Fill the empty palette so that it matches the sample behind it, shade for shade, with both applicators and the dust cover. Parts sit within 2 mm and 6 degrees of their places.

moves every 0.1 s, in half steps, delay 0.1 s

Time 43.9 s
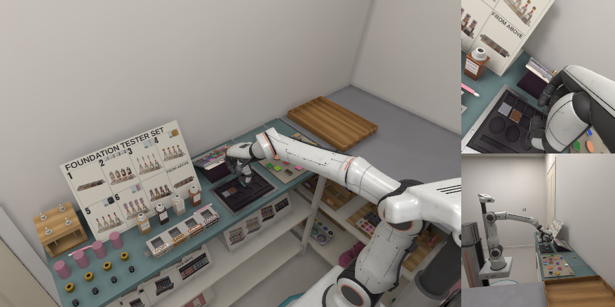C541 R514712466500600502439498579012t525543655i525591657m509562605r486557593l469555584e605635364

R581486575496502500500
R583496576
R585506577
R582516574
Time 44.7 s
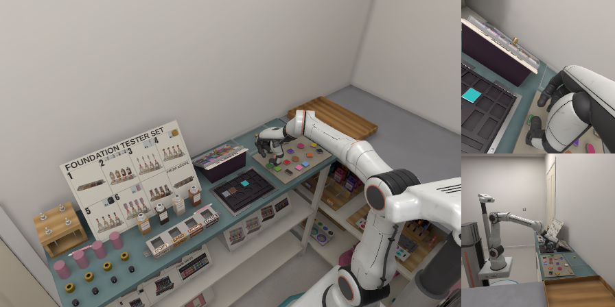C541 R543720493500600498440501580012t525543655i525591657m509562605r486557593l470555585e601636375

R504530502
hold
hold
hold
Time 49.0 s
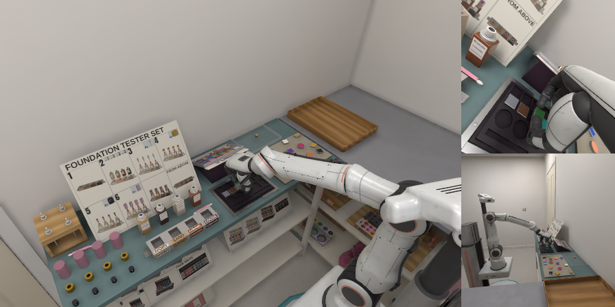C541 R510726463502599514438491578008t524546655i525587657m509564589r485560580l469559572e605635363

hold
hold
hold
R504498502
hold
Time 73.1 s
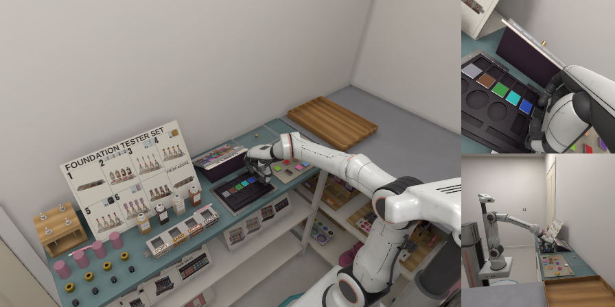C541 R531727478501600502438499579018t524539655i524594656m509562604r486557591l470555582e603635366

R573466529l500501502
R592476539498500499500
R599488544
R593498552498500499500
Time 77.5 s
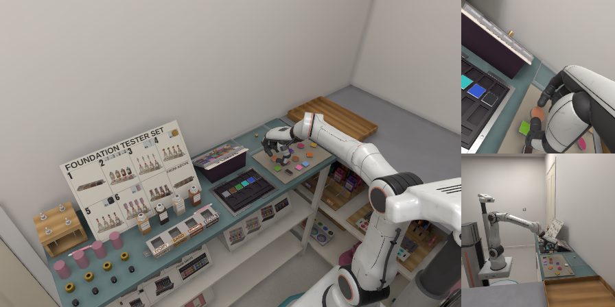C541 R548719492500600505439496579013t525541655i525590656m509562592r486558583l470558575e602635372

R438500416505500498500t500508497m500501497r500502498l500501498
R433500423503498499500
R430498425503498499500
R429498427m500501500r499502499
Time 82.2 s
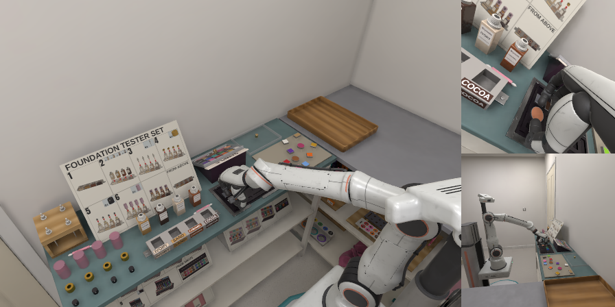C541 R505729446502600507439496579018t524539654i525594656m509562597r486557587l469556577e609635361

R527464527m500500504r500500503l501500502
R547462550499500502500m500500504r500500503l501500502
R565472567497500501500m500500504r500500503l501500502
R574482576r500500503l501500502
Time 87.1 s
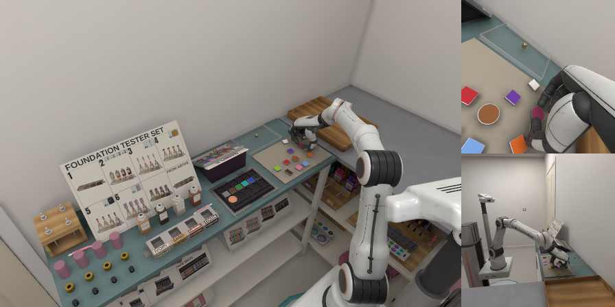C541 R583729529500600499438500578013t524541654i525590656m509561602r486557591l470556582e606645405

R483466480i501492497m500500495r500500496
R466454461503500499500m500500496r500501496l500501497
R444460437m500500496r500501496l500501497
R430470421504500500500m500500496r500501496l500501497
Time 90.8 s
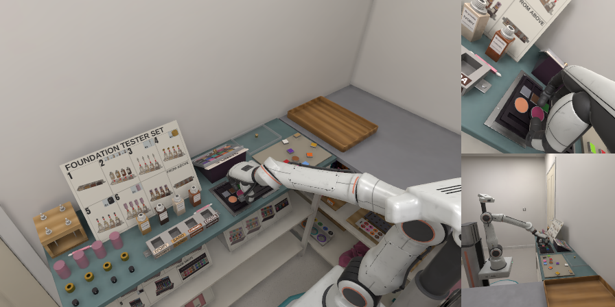C541 R513728453502599514438491578014t524541655i525590657m509564589r486560580l469560572e611636358

hold
R501500498496500500500
R502502501488500501500
R503504504488500503500
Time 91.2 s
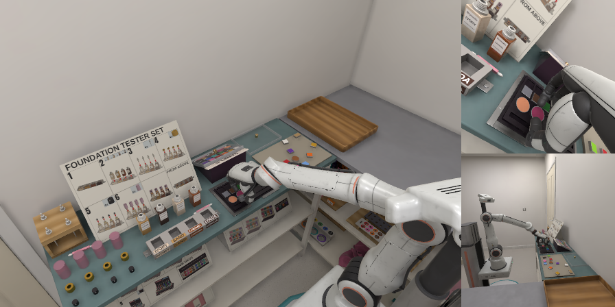C541 R513729452502599510438493578014t524542655i525590657m509564589r486560580l469560572e611635358

R503504504492500503500
R502502501
hold
hold
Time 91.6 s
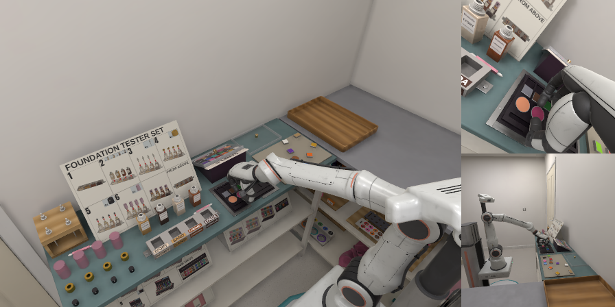C541 R513729452501600506438496579014t524542655i525590657m509564589r486560580l469560572e610635359

Rt501506498i501494498
Rt500502499i500498499
R500498500t500499500i500501500
Rt500498500i500502500
Rt500497500i500503500
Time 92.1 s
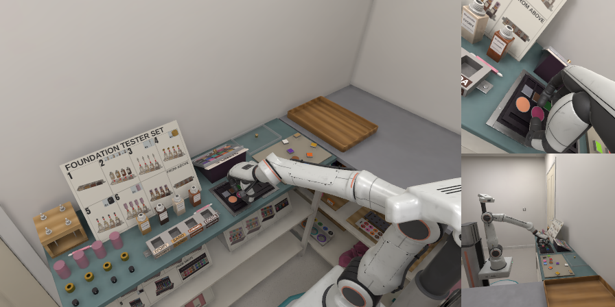C541 R513729452501600506438496579015t525541654i525590657m509564589r486560580l469560572e610635359

Ri500504500m500499503r500499502l500499502
hold
hold
R504496502
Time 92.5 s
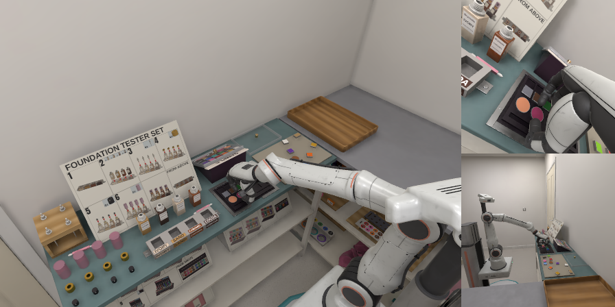C541 R513729452501600506438496579018t525539654i525594657m509563591r486559581l468559574e610635359

R516480512i499501500
R532464527i499500500m500499504r500499503l501499503
R555462547498500499500m500499508r500500505l501498504
R574474563t500501500m500500509r500499505l501499503
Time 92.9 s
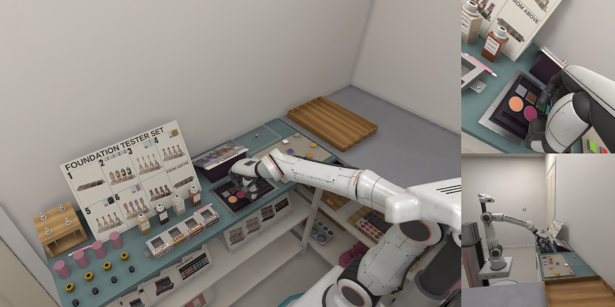C541 R518724456501600506438495579019t525538655i524594657m509562594r486558583l469558576e611636357

R585482573497500501500m500500508l501497505
R586488574m500500506r500500503l501498504
R586494575498500499500r500500503l501499505
R584498574496500498500r500500503
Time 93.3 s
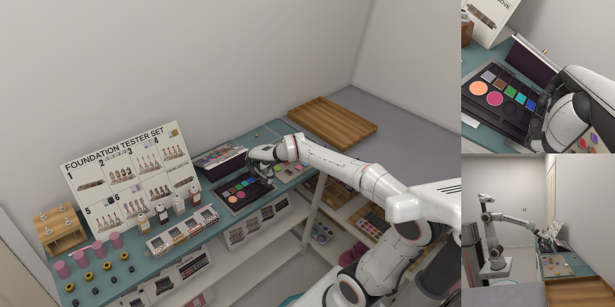C541 R533721470500600504438497578018t525539655i524594657m509562603r486558588l469555581e608635357

R586500575r500500503l501500503
R585500573498502499500r500500503
R586502571
R585504573499500497500r500499502
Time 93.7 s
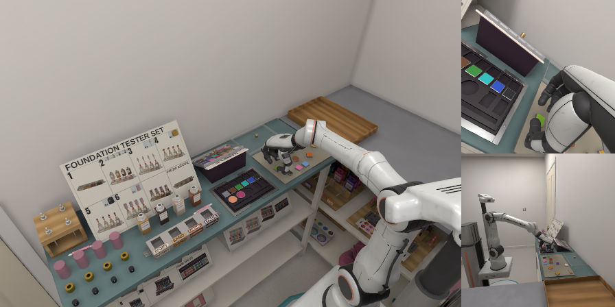C541 R553721488499600501438499579018t525539655i524594657m509562605r486558592l470555585e603635368

R585510573499500497500
R580514568498500499500
R560520550
R541524534
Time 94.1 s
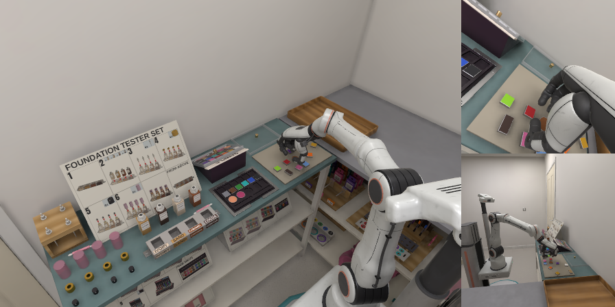C541 R570723503499600499438500578018t525539655i524594657m509562605r486557594l470555585e603637382

R517516515501502498500
hold
hold
hold
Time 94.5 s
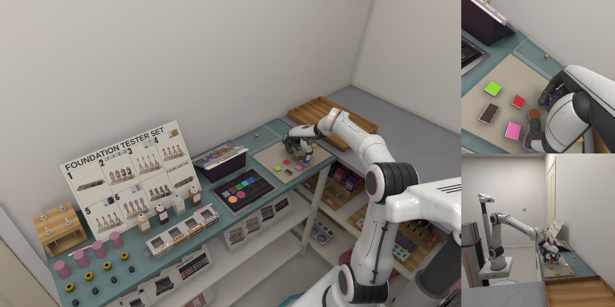C541 R574726507500600499438501579018t525539655i524594657m509562605r486557594l470555585e604637384

hold
hold
R499498497
hold
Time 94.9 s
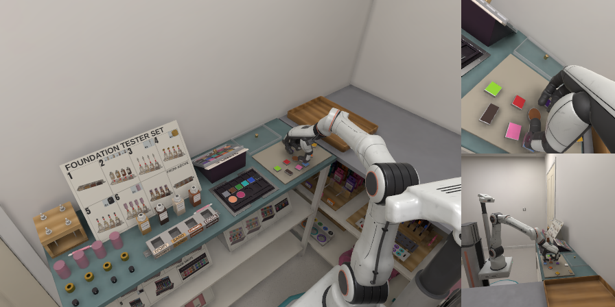C541 R574726506500600499438501579018t525539655i524594657m509562605r486557594l470555585e604637384

R499498497
hold
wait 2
R501506498
R501512498
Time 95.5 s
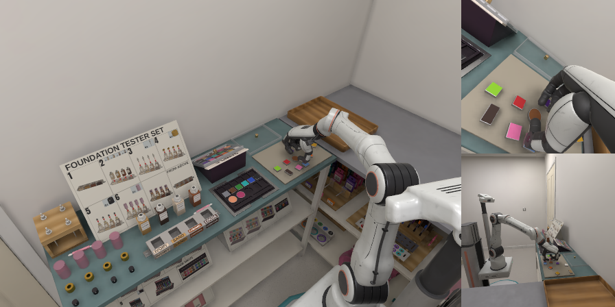C541 R574726506500600499438501579018t525539655i524594657m509562605r486557594l470555585e604637384

R501514498
R501512498
hold
R500502500
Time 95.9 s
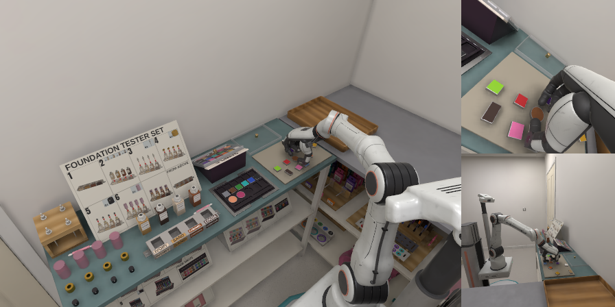C541 R574729506500600499438501579018t525539655i524594657m509562605r486557594l470555585e603637384

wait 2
Rt500502500i501497500
Rt500505500i501495500
Ri501495500
Ri500495500
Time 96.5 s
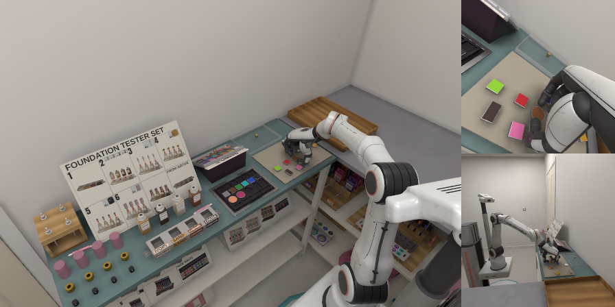C541 R574729506500600499438501579013t525542655i525591657m509562605r486557594l470555585e603637384

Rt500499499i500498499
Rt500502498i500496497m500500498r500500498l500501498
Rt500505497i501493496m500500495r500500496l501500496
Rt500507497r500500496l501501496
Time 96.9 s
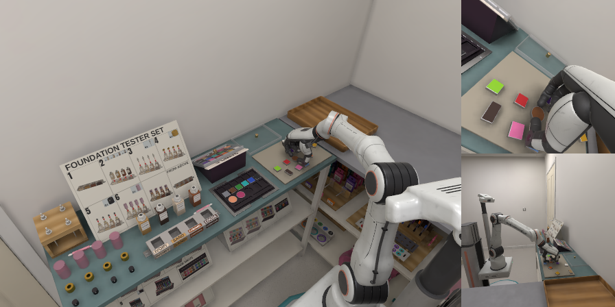C541 R574729506500600499438501579014t524541654i525590657m509562604r486557593l470555585e603637384

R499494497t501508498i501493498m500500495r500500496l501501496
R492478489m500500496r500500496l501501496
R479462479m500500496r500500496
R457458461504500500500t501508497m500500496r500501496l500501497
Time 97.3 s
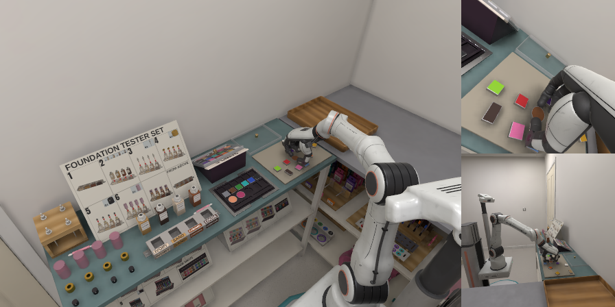C541 R572726505500600499438500579010t525543654i525587656m509562597r486557587l470557579e603637381

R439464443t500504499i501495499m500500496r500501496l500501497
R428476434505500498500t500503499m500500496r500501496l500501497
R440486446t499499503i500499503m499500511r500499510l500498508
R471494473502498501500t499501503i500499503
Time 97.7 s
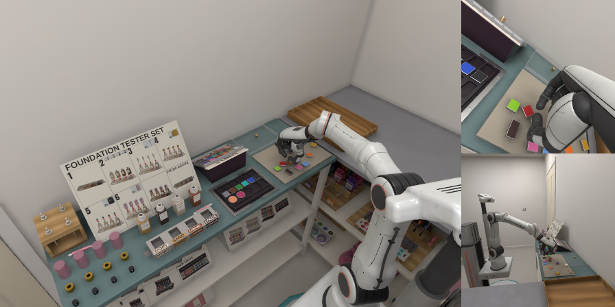C541 R559720493501600503439498579000t525551652i526580654m509562593r486558583l470558575e604635368

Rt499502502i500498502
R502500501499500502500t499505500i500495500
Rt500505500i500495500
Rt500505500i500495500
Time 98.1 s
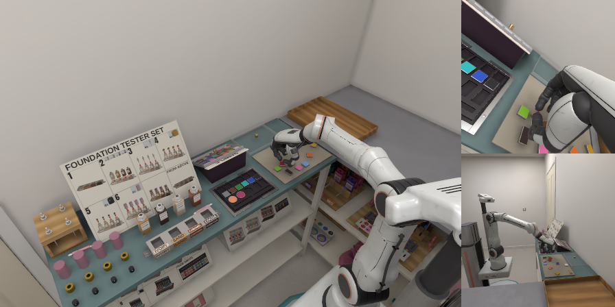C541 R557720491500600504438497579000t524552655i526579657m509561605r486557594l470555584e604635368

R502494501t500496500i499506499
R507478504t500489500i498513499
R516468512498500499500t500484500i498517499
R535472528496500500500i499512500
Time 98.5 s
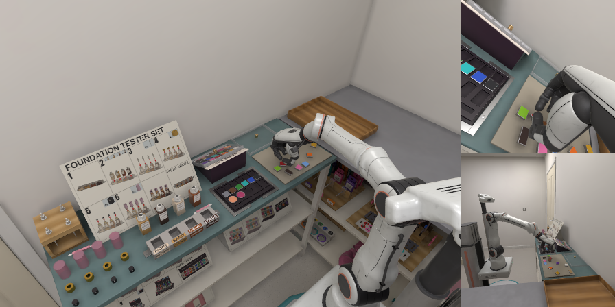C541 R558718492500600504438497579000t524551655i526582656m509562605r486557594l470555584e604635368

R546486538493500501500
R541494535493500501500
R528498525
hold
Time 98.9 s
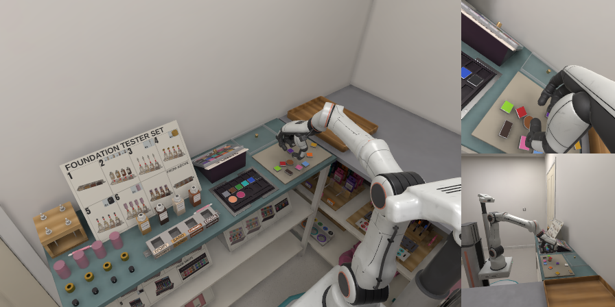C541 R566714499500600499438501579018t524539655i525594656m508562605r486557594l470555584e603636376

R504500500500500500500
hold
hold
R498484499500506500500
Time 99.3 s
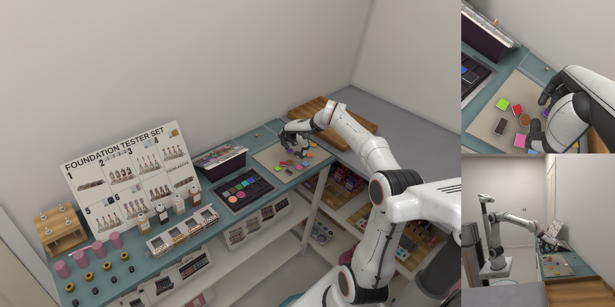C541 R567714500500600499438501579018t524539655i525594656m508562605r486557594l470556584e603636376

R498474499500512500500
R499488497500518500500
R499516497500522500500
R499548497500518500500
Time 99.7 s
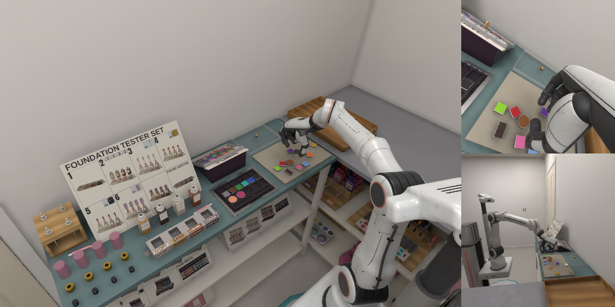C541 R567713500499600498449501586018t524539655i525594656m508562605r486557594l470555584e603636374

R498566499503510499500
R500562500
R501542498
R501520498500500500500
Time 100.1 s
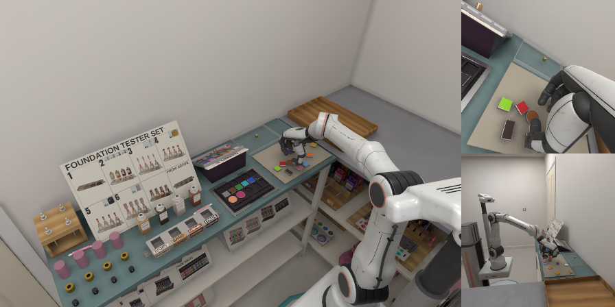C541 R567725500500600499453501588018t524539655i525594656m508562605r486557594l470556584e603636375

hold
hold
hold
R501504498
R501512498
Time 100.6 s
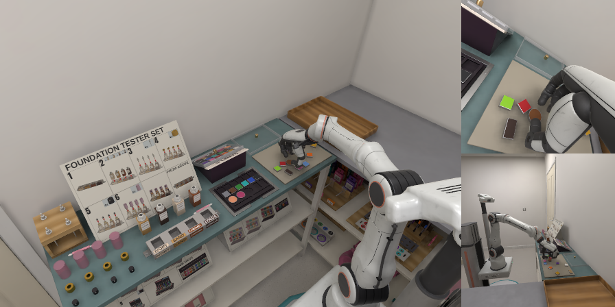C541 R567726500500600499453501588018t524539655i525594656m508562605r486557594l470555584e603636375

R503516499
R502512501
R500506500
hold
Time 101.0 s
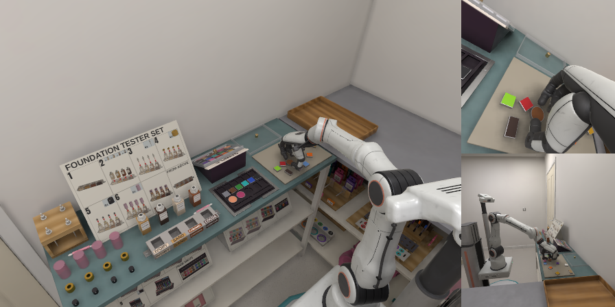C541 R567729500500600499453501588018t524539655i525594656m508562605r486557594l470556584e603636376

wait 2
Rt500507500i500495500
hold
Ri500495500
Rt500498499i500499499
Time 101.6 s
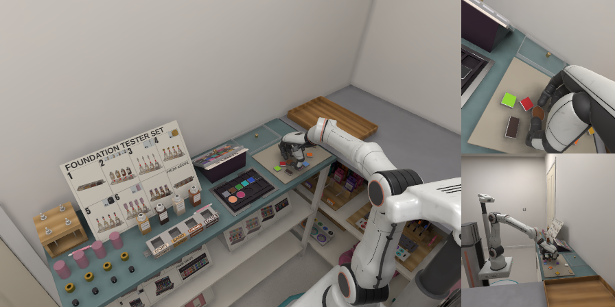C541 R567729500500600499453501588012t524543655i525592657m508562605r486557594l470555584e603636376

Rt500501498i500496498m500500499r499501498l501500499
Rt501504497i501494497m500500495r500500496l501501496
Rt501507497i501493497r500500496
Rt501507498m500500495r500500496l501501496
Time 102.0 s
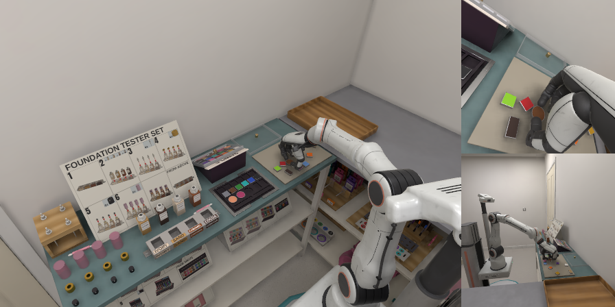C541 R567729500500600499453501588013t524542654i525591656m509562603r486557592l470556583e603636376

R496488494m501500496r500500496l501501497
R486468487m501500496r500500496l501501497
R468456471503498499500i501492497m500500496r500501496l500501497
R444458450505494498500m500500496r500501496l500500497
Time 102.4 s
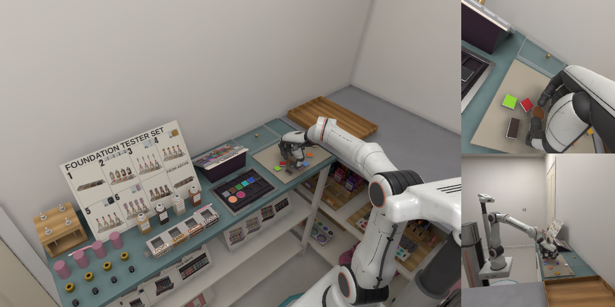C541 R565726499500600499453501588013t524542655i525591656m509562597r486557587l470557578e603636374

R430470434508492497500m500500496r499501496l500500497
R423480429507490499500m500500496r499501496l500501497
R422490431505490498500
R422496431505492498500t500508497m500501497r500502498l500501498
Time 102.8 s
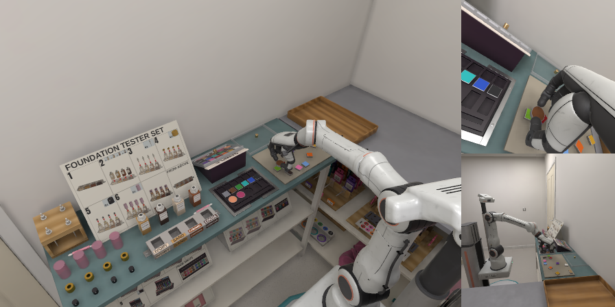C541 R550719484502600505447496585013t524542655i525590656m509562591r486558582l469558574e606635360

R422500428504492500500
R421502430506490501500m500502498r500502498l500501499
R422510431504490500500
R424516432504492500500
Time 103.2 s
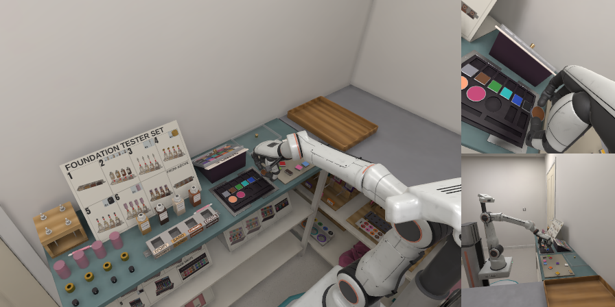C541 R535719471503599510443493582013t524542655i525590656m509563589r486560580l469559573e610636355

R439524443504494502500
R457530461501494503500
R478526481499496502500
R494514495
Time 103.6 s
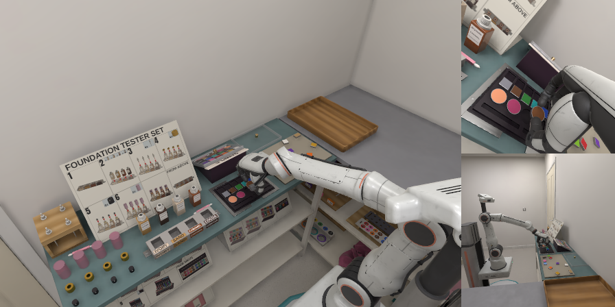C541 R522724459503599514439491579014t524542655i525590656m509564588r486560580l469560572e612636355

R501504498
hold
hold
hold
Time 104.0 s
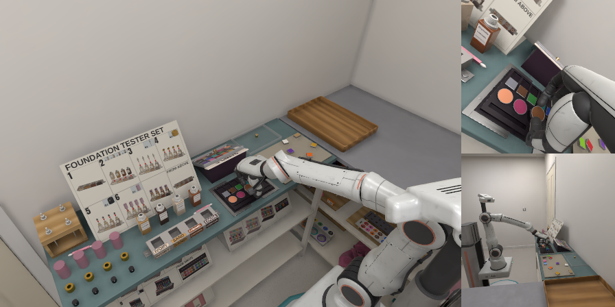C541 R521726459502599514438491578014t524542655i525590656m509564588r486560580l469560572e612636356

hold
R503498504
hold
R502500501
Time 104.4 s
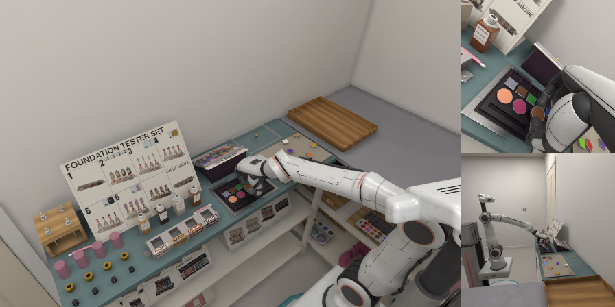C541 R521726459502599514438491578014t524542655i525590656m509564588r486560580l469560572e612636356

hold
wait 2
R503504499
R504508497
R502508496
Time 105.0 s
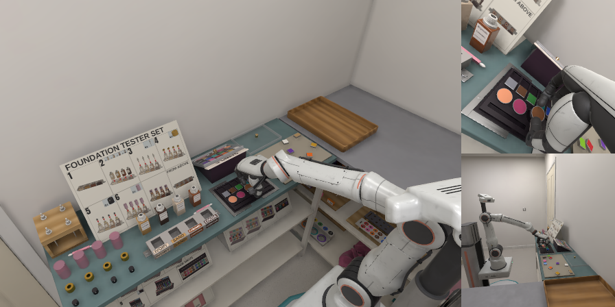C541 R521727459502599514438491578014t524542655i525590656m509564588r486560580l469560572e612636356

R501506498
R501506498
hold
R500500496
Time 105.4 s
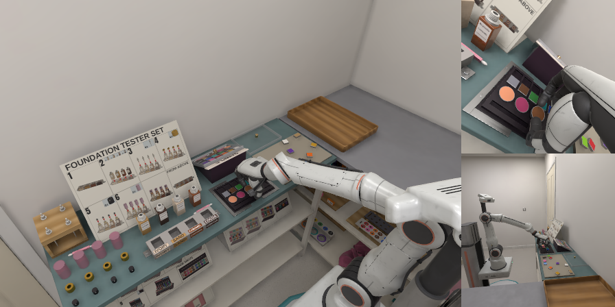C541 R521728458502599514438491578014t524542655i525590656m509564588r486560580l469560572e612636356

hold
R501500498495500502500
R502502501486500502500
R501504503488500501500
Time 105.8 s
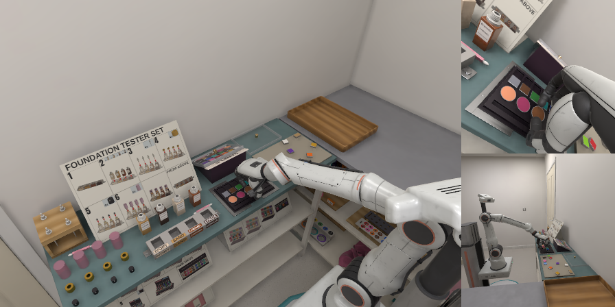C541 R521729458502599511438493578014t524542655i525591657m509564588r486560580l469560572e611636357

R502504501495500502500
hold
hold
hold
